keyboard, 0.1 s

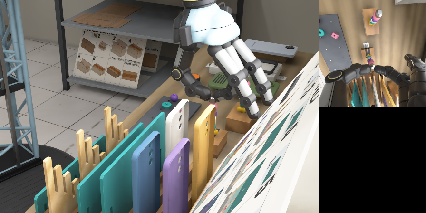R 99 419 832, 16 98 -11, 80 -20 -57, 6, tips 0 -17 158, 30 95 176, 0 13 161, -30 97 176. Camera 531, 0 47 89, 100 0 0

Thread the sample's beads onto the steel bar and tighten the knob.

> r1 q2 thumb 0 -2 1 index 0 1 0 middle 0 2 1
